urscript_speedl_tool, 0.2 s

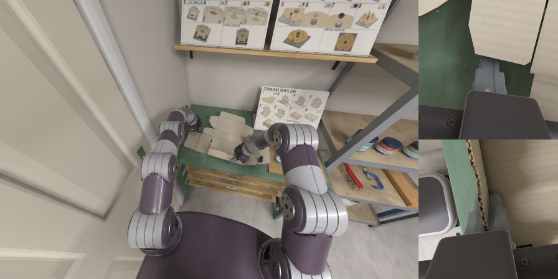R 138 689 451, -45 88 14, 23 -3 97, 7. L -56 692 693, 38 90 23, -21 32 -92, 0. Base. Camera 733, 0 75 66, 100 0 0

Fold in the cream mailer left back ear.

speedl(in_tool([-0.001, -0.004, 0.020, -0.03, -0.24, 0.01]), a=5) # right
rq_move(255) # right
speedl(in_tool([0.104, -0.016, 0.014, 0.00, 0.00, 0.00]), a=5) # left
rq_move(255) # left
set_base([0.000, 0.000, 0.00])
